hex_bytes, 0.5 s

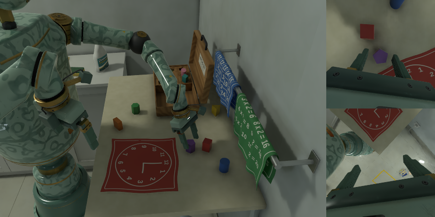R -234 455 500, 9 98 15, 86 0 -51, 110. L 83 754 781, 27 94 -21, -60 -1 -80, 61. Base. Camera 805, -2 60 80, 100 4 0

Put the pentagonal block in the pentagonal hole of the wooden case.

8008008008008008000007D37ED86C8047FF7F3726800800800
